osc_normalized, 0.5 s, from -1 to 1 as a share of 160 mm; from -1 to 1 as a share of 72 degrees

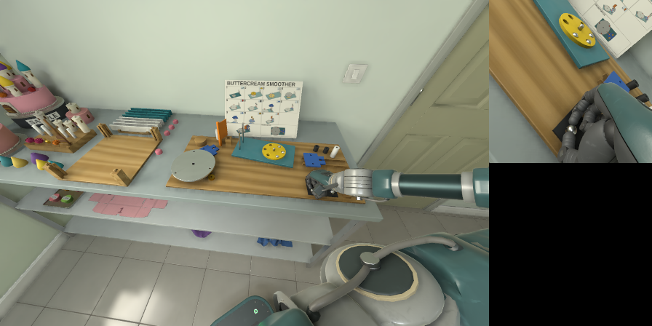R 318 -455 8, 3 -1 -100, 97 -25 3, 3, tips 18 33 105, 18 58 107, 7 44 73, -10 40 65, -21 39 58. Base. Head -29 46. Camera 121 -44 553, 61 -33 -72, -48 -88 0

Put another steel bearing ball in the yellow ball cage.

[0.124, 0.019, 0.158, 0.000, 0.000, 0.000, 0.99, 0.000, 0.010, 0.003, -0.005, -0.008, 0.001, 0.001, 0.001, -0.027, 0.001, -0.001, -0.026, 0.003, 0.007, -0.014, 0.000, 0.000, 0.000, 0.000, 0.000]
